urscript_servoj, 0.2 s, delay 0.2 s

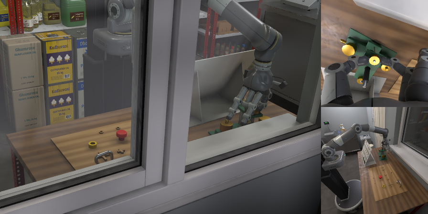R joints -16 62 -8 50 -16 80 64, 781 167 950, 0 0 -100, 23 -97 0, 28, tips 0 -27 158, 30 120 161, 0 25 160, -30 120 161. Torso joints 801. Base. Camera 1800 -945 1641, -75 51 -43, 54 84 6
servoj([-0.2845, 1.0772, -0.1318, 0.8791, -0.2757, 1.4048, 1.1111])
rq_move(207)
set_thumb([0.000, -0.027, 0.158])
set_index([0.030, 0.120, 0.161])
set_middle([0.000, 0.025, 0.160])
set_ring([-0.030, 0.120, 0.161])
set_torso([0.801])
set_base([0.000, 0.000, 0.0000])

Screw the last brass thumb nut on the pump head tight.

servoj([-0.2860, 1.0769, -0.1353, 0.8803, -0.2729, 1.4039, 1.1087])
rq_move(240)
set_thumb([0.000, -0.024, 0.158])
set_index([0.030, 0.125, 0.157])
set_middle([0.000, 0.017, 0.159])
set_ring([-0.030, 0.124, 0.158])
set_base([0.000, 0.000, 0.0001])
